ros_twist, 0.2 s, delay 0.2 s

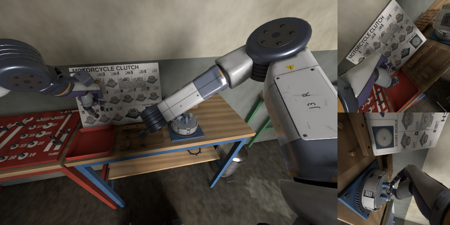R 535 -135 934, 19 -75 -64, 98 18 9, 1, tips 14 34 124, 16 57 125, 7 44 69, -10 41 61, -22 40 55. L 498 177 1033, 0 0 -100, -97 26 0, 11, tips 15 -28 124, 15 -66 126, 7 -43 74, -10 -40 66, -22 -39 59. Base. Camera 133 -14 1307, 74 -13 -65, -18 -98 0

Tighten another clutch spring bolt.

right_twist: {linear: {x: 0.000, y: 0.000, z: 0.000}, angular: {x: 0.00, y: 0.00, z: 0.00}}
right_gripper: {position: 0.000}
right_thumb: {thumb_x: 0.000, thumb_y: 0.011, thumb_z: -0.003}
right_index: {index_x: 0.001, index_y: -0.011, index_z: -0.003}
right_middle: {middle_x: 0.000, middle_y: 0.001, middle_z: -0.006}
right_ring: {ring_x: 0.000, ring_y: 0.000, ring_z: 0.000}
right_little: {little_x: 0.000, little_y: 0.000, little_z: 0.000}
left_twist: {linear: {x: 0.000, y: 0.000, z: 0.000}, angular: {x: 0.00, y: 0.00, z: 0.00}}
left_gripper: {position: 0.012}
left_thumb: {thumb_x: 0.000, thumb_y: 0.000, thumb_z: 0.000}
left_index: {index_x: 0.000, index_y: 0.000, index_z: 0.000}
left_middle: {middle_x: 0.000, middle_y: 0.000, middle_z: 0.000}
left_ring: {ring_x: 0.000, ring_y: 0.000, ring_z: 0.000}
left_little: {little_x: 0.000, little_y: 0.000, little_z: 0.000}
cmd_vel: {linear: {x: 0.000, y: 0.000}, angular: {z: 0.00}}
